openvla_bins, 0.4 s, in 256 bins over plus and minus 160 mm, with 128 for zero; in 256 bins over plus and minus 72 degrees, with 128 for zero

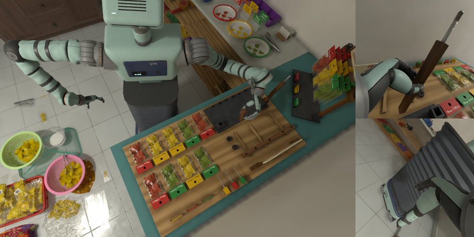R -540 -94 1153, -5 42 91, 82 -50 27, 81, tips 13 -10 103, 18 89 104, 3 90 105. L 329 -17 881, -69 60 41, -49 -80 35, 13, tips 13 -26 104, 17 -51 105, 3 -52 105. Base. Camera 1749, 4 -41 -91

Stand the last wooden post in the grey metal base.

128 128 128 128 128 128 255 128 128 128 128 128 128 128 128 128 86 120 115 115 105 138 2 128 128 128 128 128 128 128 128 128 128 128 128
